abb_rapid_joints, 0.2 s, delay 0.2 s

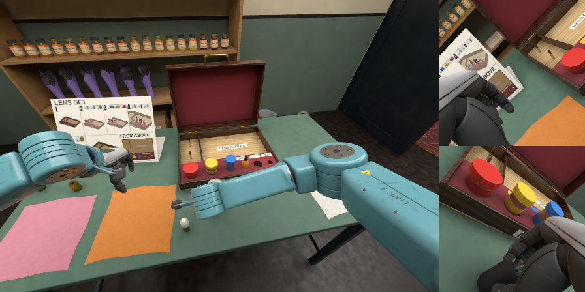R joints 76 10 -105 101 -146 92 -63, 435 -14 56, 0 0 -100, 96 -29 0, 28, tips 16 25 124, 21 68 125, 4 68 125. L joints 57 57 -55 130 43 -87 62, 450 231 202, 0 0 -100, -100 0 0, 38, tips 15 -10 124, 15 -83 125, 6 -44 74. Torso joints 373. Base. Head -5 42. Camera 130 -7 596, 74 -6 -67, -9 -100 0
T_ROB_R: MoveAbsJ [76.0,10.4,-105.3,101.0,-145.8,91.9,-63.4], vmax, fine, tool0;
T_ROB_R: g_MoveTo 28.0;
T_ROB_R: Set_thumb [15.5,24.9,123.9];
T_ROB_R: Set_index [21.1,68.0,125.0];
T_ROB_R: Set_middle [4.0,67.9,125.1];
T_ROB_L: MoveAbsJ [57.4,56.9,-54.6,129.9,43.5,-87.3,61.7], vmax, fine, tool0;
T_ROB_L: g_MoveTo 38.2;
T_ROB_L: Set_thumb [15.0,-10.3,124.3];
T_ROB_L: Set_index [14.9,-83.2,125.2];
T_ROB_L: Set_middle [6.3,-43.9,73.8];
Set_torso [372.5];
Set_base [0.0,0.0,0.0];
Set_head [-4.9,42.0];

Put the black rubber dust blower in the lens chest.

T_ROB_R: MoveAbsJ [76.5,10.5,-105.0,101.6,-145.3,92.4,-63.6], vmax, fine, tool0;
T_ROB_R: g_MoveTo 11.9;
T_ROB_R: Set_thumb [15.8,34.9,122.0];
T_ROB_R: Set_index [20.7,60.2,123.5];
T_ROB_R: Set_middle [4.1,63.2,124.0];
T_ROB_L: g_MoveTo 38.4;
T_ROB_L: Set_thumb [15.3,-10.6,124.3];
T_ROB_L: Set_index [14.9,-83.0,125.2];
T_ROB_L: Set_middle [6.3,-44.0,74.0];
Set_head [-4.8,42.0];
